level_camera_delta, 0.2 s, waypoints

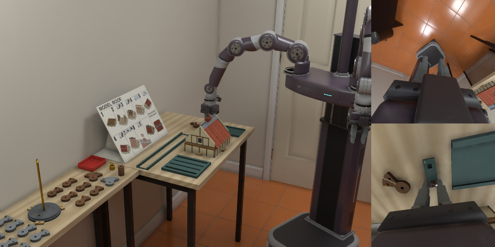R 139 918 2268, -1 100 0, 90 1 -45, 22. L 684 689 1547, 1 100 3, -99 1 15, 28. Base. Camera 948, 0 37 93, 100 0 0

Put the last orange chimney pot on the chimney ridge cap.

R500500500500500500478 L500500500 B500500500
